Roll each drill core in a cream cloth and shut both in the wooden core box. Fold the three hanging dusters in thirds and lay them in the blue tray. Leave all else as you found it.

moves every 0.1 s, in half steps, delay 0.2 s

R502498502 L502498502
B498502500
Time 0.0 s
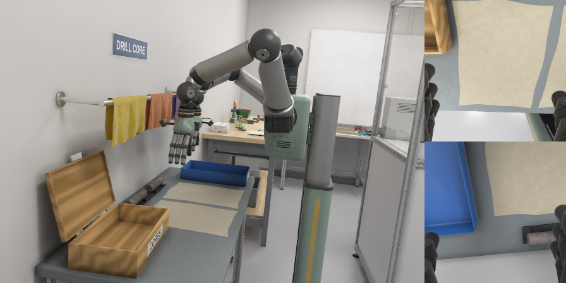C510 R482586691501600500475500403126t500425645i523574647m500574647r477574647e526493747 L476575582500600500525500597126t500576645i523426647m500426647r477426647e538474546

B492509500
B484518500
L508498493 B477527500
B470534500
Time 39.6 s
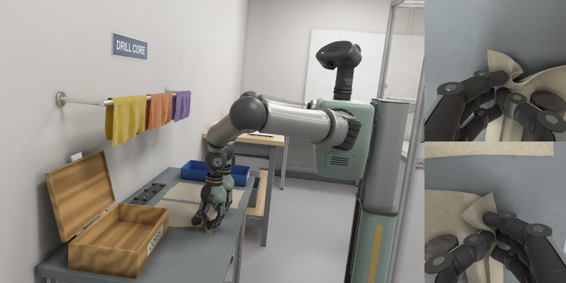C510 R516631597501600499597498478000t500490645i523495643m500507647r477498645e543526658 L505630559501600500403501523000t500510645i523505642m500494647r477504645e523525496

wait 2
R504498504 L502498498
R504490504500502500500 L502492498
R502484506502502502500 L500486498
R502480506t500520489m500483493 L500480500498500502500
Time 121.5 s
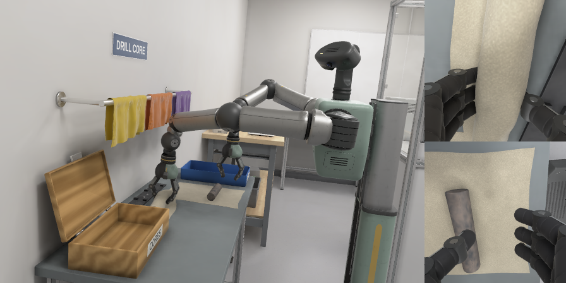C510 R527612657501600500597499477044t500468645i523530647m500530647r477530646e572511709 L457624606492600500400492503035t500529645i523478647m500476648r477473648e517534558

hold
hold
L504498496500500498500
L504502496498500496500
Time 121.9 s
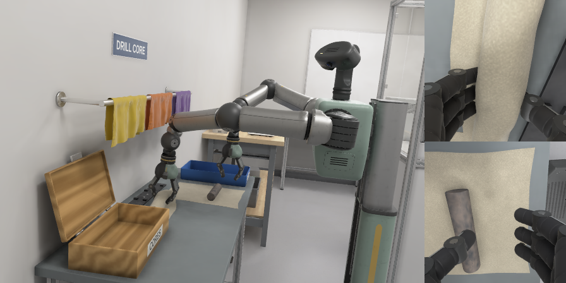C510 R527612657501600500597499477044t500468645i523530647m500530647r477530646e572511709 L456624606492600500400492503035t500529645i523479647m500476648r477473648e517534558

L506506498498500496500
L506508498500500494500
L506506496500500494500
L506502496498500496500
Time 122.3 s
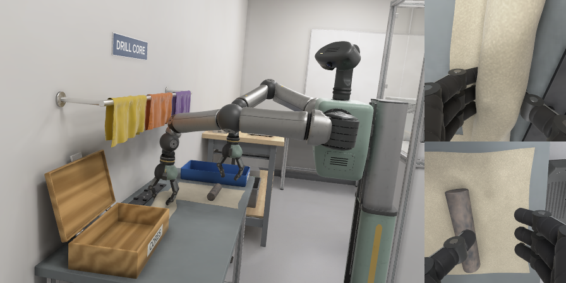C510 R527612657501600500597499477044t500468645i523530647m500530647r477530646e572511709 L457626606495600500400495503035t500529645i523479647m500476648r477474648e518535562

L506500496
L506498496500500500500
hold
hold
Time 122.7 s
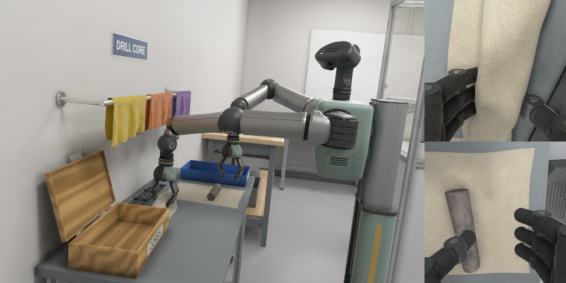C510 R527612657500600500597499477044t500468645i523530647m500530647r477530646e572511709 L457627606498600499400498503035t500529645i523479647m500476647r477474648e520538567

hold
hold
hold
L504502496
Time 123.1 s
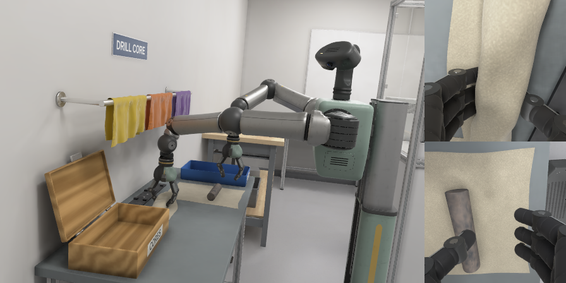C510 R527612657500600500597499477044t500468645i523530647m500530647r477530646e572511709 L457627606498600500400498503035t500529645i523479647m500476647r477474648e520538566

L506508496
L506512496
L506514496
hold
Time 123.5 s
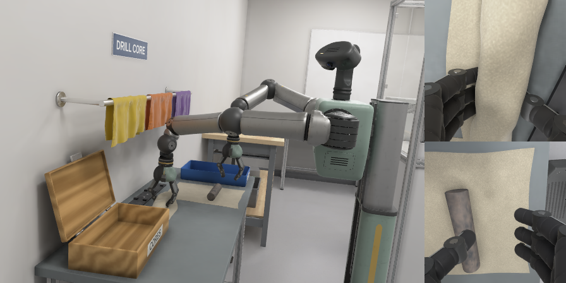C510 R527612657500600500597499477044t500468645i523530647m500530647r477530646e572511709 L457627606498600500400498503035t500529645i523479647m500476647r477474647e520538567

hold
hold
hold
hold
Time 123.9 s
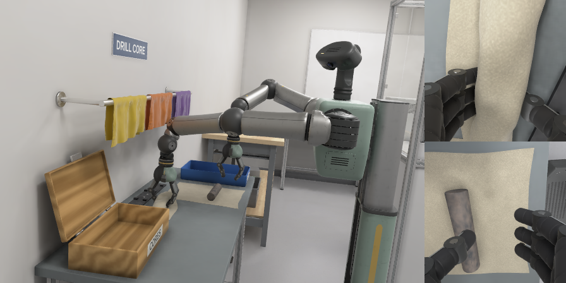C510 R528612657500600500597500477044t500468645i523530647m500530647r477530646e572512709 L457628606498600500400498504035t500529645i523479646m500477647r477475647e520539568

L506512494
hold
hold
L508510497
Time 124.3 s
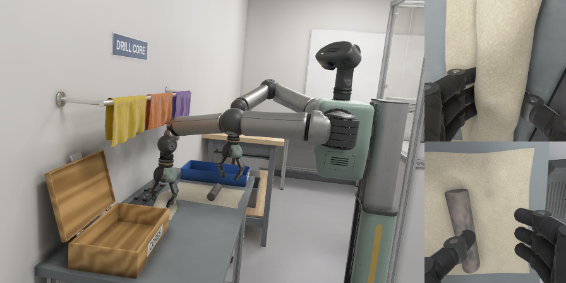C510 R527612657500600500597499477044t500468645i523530647m500530647r477530646e572512709 L456628606498600500400498503034t500529645i523478647m500477647r477476647e520539568

L508510497
L508510497
L508508495t500465485
L508510495
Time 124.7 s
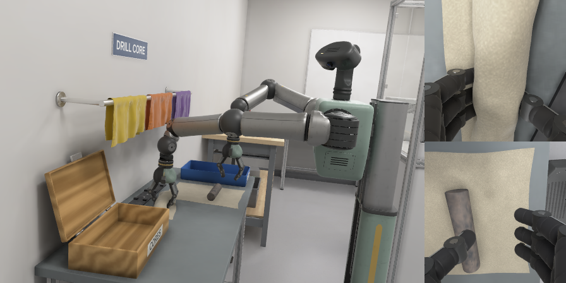C510 R527612657500600500597499477044t500468645i523530647m500530647r477530646e572512709 L456629606498600500400498503032t500528645i523478647m500478647r477477647e520540568

L508512495
hold
L506514496
hold
